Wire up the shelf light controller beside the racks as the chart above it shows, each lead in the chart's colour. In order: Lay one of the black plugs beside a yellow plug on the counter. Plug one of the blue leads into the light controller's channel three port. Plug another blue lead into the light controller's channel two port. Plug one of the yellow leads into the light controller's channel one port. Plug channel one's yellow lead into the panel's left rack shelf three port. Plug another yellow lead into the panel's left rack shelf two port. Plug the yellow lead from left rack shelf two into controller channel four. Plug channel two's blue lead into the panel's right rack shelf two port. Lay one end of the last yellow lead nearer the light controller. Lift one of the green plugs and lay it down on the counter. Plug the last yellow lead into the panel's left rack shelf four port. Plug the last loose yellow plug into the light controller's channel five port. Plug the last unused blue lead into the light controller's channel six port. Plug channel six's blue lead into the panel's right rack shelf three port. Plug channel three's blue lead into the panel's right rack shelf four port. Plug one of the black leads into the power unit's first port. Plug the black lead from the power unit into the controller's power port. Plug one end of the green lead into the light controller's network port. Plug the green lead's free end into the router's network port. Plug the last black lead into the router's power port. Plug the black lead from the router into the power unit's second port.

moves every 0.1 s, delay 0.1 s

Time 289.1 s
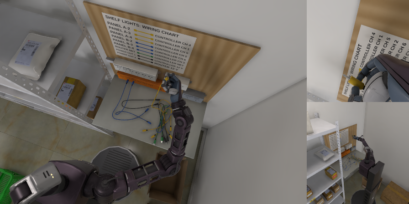C570 R511640329422456543547502588002t515528591i516547592m505538554r491536548l482535544e516709248

R512440500
R504470499
hold
hold
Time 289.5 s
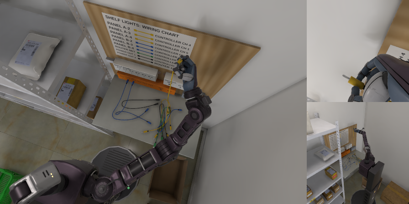C570 R518614329422455544547503588002t515528591i516547592m505538554r491536548l482535544e512689261

hold
hold
hold
hold
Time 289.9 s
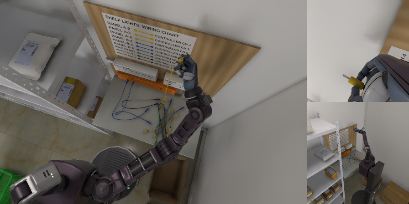C570 R518614330422455544548504588002t515528591i516547592m505538554r491536548l482535544e512688261

hold
hold
hold
hold
